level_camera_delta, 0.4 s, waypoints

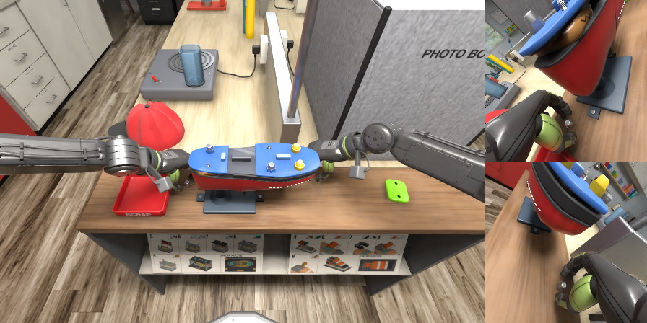R 196 550 411, -3 100 2, -86 -4 50, 31, tips 16 24 124, 24 70 125, 6 69 125, -10 41 62, -22 40 56. L -157 551 385, 3 100 1, -64 3 -77, 32, tips 14 -23 124, 24 -69 125, 6 -70 126, -10 -42 61, -22 -41 56. Base. Head 0 50. Camera 1392, 0 77 64, 100 0 0

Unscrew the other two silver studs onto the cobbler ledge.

R489388493500543500501t499500500i500500501m500501500r500499505l500500503 L498404502500531500499t501499500i499500500m500499500r500500503l500500503 B500500500
